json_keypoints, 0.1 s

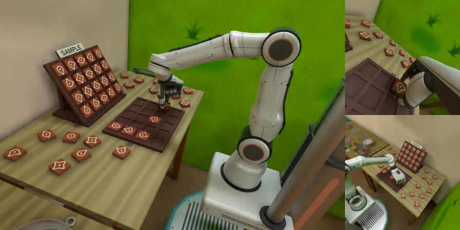R 489 -199 53, -6 -7 -100, 0 -100 7, 26, tips 21 33 176, 21 97 178, 9 64 89, -14 60 80, -31 59 72. Base. Camera 229 711 602, 19 -82 -55, -94 -31 14
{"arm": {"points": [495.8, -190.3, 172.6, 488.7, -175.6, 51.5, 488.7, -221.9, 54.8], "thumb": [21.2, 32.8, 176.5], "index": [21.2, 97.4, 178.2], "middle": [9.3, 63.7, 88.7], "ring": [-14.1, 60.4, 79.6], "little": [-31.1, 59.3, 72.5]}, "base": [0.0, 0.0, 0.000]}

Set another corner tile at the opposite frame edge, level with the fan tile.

{"arm": {"points": [495.7, -191.2, 170.4, 488.6, -184.0, 49.9, 488.5, -215.1, 52.0], "thumb": [22.2, 46.6, 173.6], "index": [22.4, 84.5, 175.4], "middle": [9.3, 63.1, 89.0], "ring": [-14.2, 60.4, 79.7], "little": [-30.4, 59.0, 73.0]}}
